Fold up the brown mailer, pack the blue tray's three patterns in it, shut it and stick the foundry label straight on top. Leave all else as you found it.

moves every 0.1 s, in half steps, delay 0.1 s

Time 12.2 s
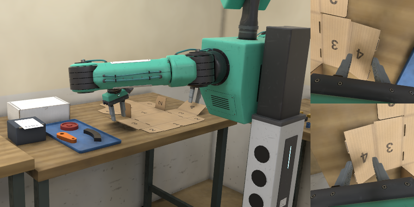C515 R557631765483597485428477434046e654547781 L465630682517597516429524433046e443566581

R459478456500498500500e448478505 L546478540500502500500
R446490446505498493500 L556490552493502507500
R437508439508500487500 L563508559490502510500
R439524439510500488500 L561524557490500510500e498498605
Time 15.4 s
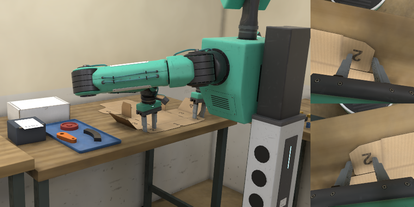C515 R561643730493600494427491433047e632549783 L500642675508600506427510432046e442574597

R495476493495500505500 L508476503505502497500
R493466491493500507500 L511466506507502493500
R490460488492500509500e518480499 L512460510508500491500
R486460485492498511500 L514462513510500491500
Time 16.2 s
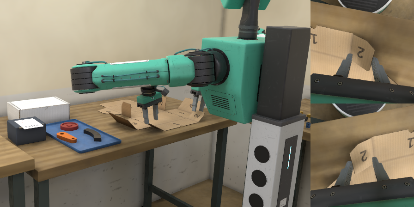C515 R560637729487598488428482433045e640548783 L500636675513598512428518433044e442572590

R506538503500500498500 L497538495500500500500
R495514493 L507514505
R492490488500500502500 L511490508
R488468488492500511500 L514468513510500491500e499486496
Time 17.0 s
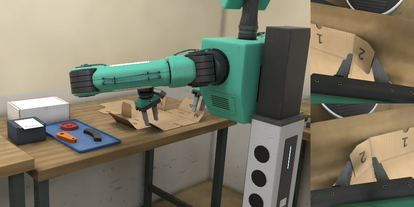C515 R557632726474593476431464437045e647549782 L504631678527593524432536437044e443571585

R453468453478500523500 L549468545522500479500
R450490451483498517500 L553490548515500482500
R450510449488498512500e438522506 L553510548513500486500
R455528456492500509500e436524505 L546530542508500491500
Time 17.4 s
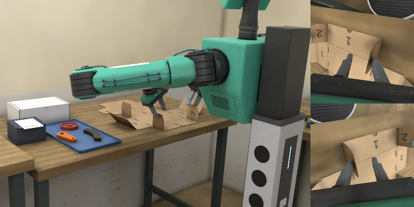C515 R546627716461585464438447443044e640553783 L515626689540584536438554443044e443576592

R463542465e442532504 L537542531505500495500
R480546476497500504500e459534501 L525544519
R492540488 L513542508
R499524496 L506526501
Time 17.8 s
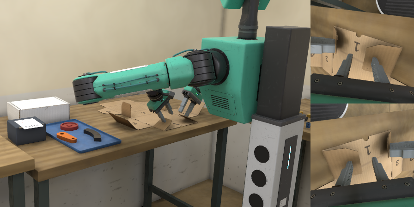C515 R539636710458582461440443444044e632559783 L521635695543582539440558444044e444583598

R502506498 L502504498
R508478503 L495480493e497482495
R518454513 L486454485
R538442537 L474446471
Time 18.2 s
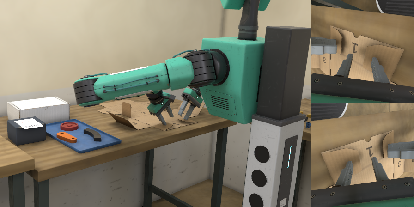C515 R540635711458582461440443444044e635556783 L520634694543582539440558444044e443580596

R553450558503500496500 L464458461500500502500
R533470577509500485500 L460472459495500507500
R500492585511498471500e484464499 L462484459487500514496
R466508581511496459500e420464505 L471498469484500520500
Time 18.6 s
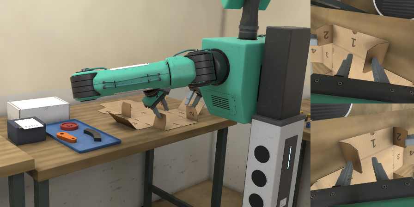C515 R548626724464586464436449442044e645550782 L513626686539584537438554443044e443573586

R445512572512496453500e378468501 L483510479485498526500
R438512566510494453500e367482495 L494514487487496528500
R440514567506494452500e364494487 L500514490489496529500
R440516565502492454500e362508478 L504512490491498531500
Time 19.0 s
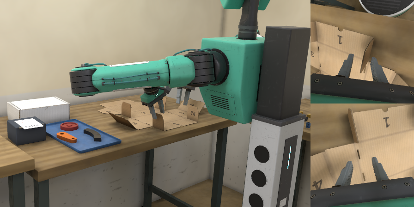C515 R536629741496595469426477437044e619545781 L509628682522593528431535437040e442571594

R439518563498490455496e361520468 L505512493493498531496
R436518564494492462500e371532462 L505512495493496531500
R431516569493494470500e382542455 L505512495493496531500
R431514571493496483500e392548453 L507512495493496531500
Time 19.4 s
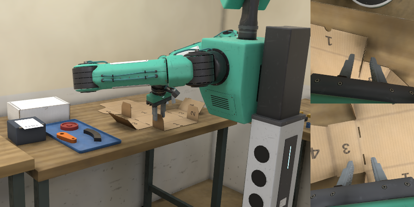C515 R522633755527590467426497433040e592551774 L510631681499597523426515434036e442571608

R436512566493500491500 L507510495493496529500
R460508542499500496500 L505504497497498518500
hold
R502500500502500500500
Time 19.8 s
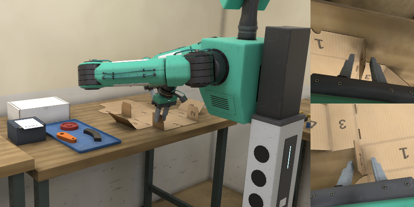C515 R511635767534586463427500432040e579558767 L510633681483597519427500432036e444572618

hold
L502500500
hold
hold
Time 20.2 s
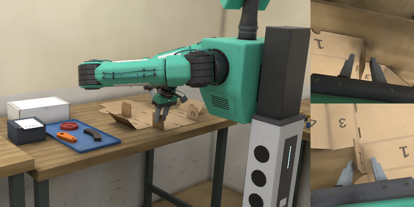C515 R511635767534587463426500432040e579558768 L511633680483597519427500432036e444572618

R504498499
R506496499
hold
R502498498
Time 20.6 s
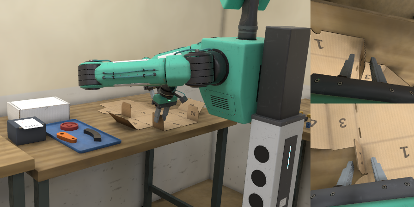C515 R512635766534587463426500432040e580557768 L511633680483597519426501432036e444572618

hold
hold
R502498498500500500460 L502498500500500500464
hold
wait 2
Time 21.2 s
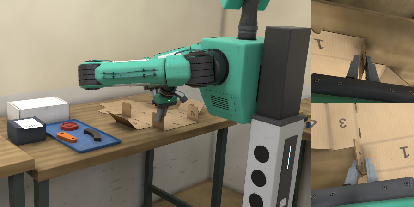C515 R512635766534587463426500432003e580558768 L511633681483597519426501432003e444572618

hold
hold
R504496499505500505500 L500496500494500497500
R507490497514500513500 L495492503484500487500
R509486493523500520500 L492486509473498477500
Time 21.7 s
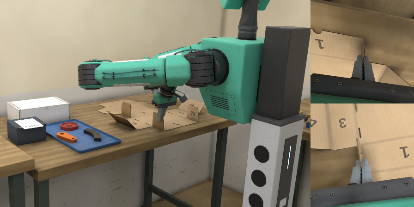C515 R512635766532588465426500433002e583555770 L510633681485598517426500433002e443571617

R512482492530500525500e553444523 L488484512465498470500
R514480488533498530500 L485482516460498463500
R517480487537498533500 L483484517456498460500e502496514
R519482485537498535500 L482486519456498460500
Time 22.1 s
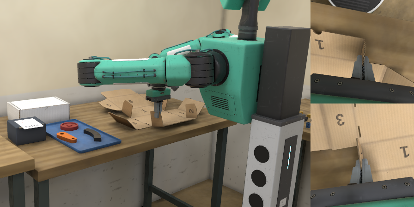C515 R514632764513598487426501433003e595542775 L507629684510599490426500433002e443569618

R521484483537498535500 L480490521456498460500
R521486481537498535500 L480494523465498470500
R520488479535498532500 L475502526
R518492479532498528500 L473510530503496507500
